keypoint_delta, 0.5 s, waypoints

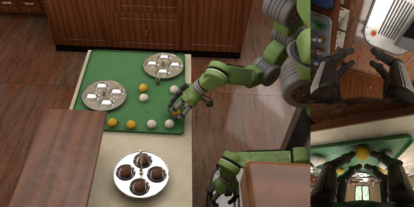R 80 1033 1008, -56 82 11, -20 0 -98, 34, tips 19 -23 147, 18 26 146, -18 12 146, -18 -8 147. L 279 1329 782, 0 100 0, 97 0 22, 39, tips 18 27 147, 18 -27 147, -18 -27 147, -18 27 147. Base. Camera 1889, 0 71 71, 100 -1 0

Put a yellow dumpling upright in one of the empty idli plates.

R500500500497500483504500518t500507498i500491498m500488497r500512497 L500500500504500501496500499t500500500i500499500m500499500r500500500 B500500500
